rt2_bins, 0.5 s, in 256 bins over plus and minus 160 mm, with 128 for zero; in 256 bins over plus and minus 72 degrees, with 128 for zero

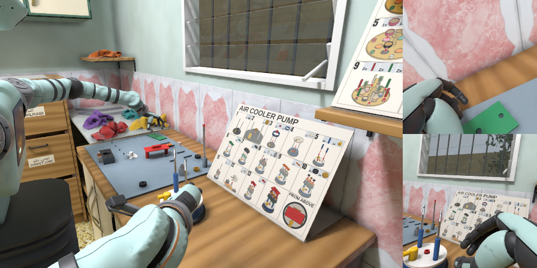R 379 -344 164, 13 74 -66, 90 19 39, 12, tips 13 27 104, 18 52 106, 4 52 105. L 624 501 50, 6 -31 -95, -95 -30 4, 38, tips 13 -5 95, 13 -74 96, 5 -37 62. Base. Camera 203 -765 464, 45 83 -32, 88 -48 -1

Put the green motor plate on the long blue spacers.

0 128 128 128 128 128 128 217 128 128 128 128 128 128 128 128 128 129 130 98 128 127 128 149 128 125 128 128 131 128 128 128 128 128 128 128
